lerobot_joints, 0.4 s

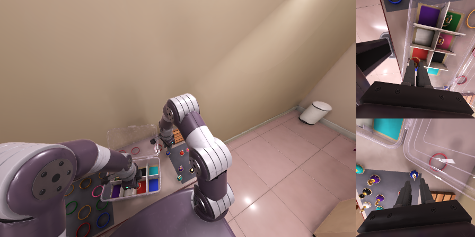R joints -3 22 32 97 1 28 76, 433 -167 926, 1 1 -100, 96 28 2, 24. L joints -30 6 22 130 0 22 -77, 282 63 979, -1 0 -100, 96 -30 -1, 11. Torso joints 735. Base. Camera 16 -37 1615, 64 -32 -70, -44 -90 0
{"right_j1.pos": -3.2, "right_j2.pos": 22.3, "right_j3.pos": 31.8, "right_j4.pos": 97.2, "right_j5.pos": 1.0, "right_j6.pos": 27.8, "right_j7.pos": 76.2, "right_grip.pos": 26, "left_j1.pos": -29.7, "left_j2.pos": 5.9, "left_j3.pos": 22.1, "left_j4.pos": 129.9, "left_j5.pos": -0.1, "left_j6.pos": 22.4, "left_j7.pos": -77.5, "left_grip.pos": 12, "t1.pos": 735.3, "forward.pos": 0.0, "left.pos": 0.0, "turn_left.pos": 0.0}

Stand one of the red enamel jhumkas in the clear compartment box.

{"right_j1.pos": -3.6, "right_j2.pos": 24.7, "right_j3.pos": 32.7, "right_j4.pos": 96.0, "right_j5.pos": 0.0, "right_j6.pos": 26.1, "right_j7.pos": 78.0, "right_grip.pos": 26, "left_j1.pos": -29.6, "left_j2.pos": 11.2, "left_j3.pos": 26.3, "left_j4.pos": 128.2, "left_j5.pos": 0.0, "left_j6.pos": 14.8, "left_j7.pos": -78.1, "left_grip.pos": 0, "t1.pos": 735.3, "forward.pos": 0.0, "left.pos": 0.0, "turn_left.pos": 0.0}
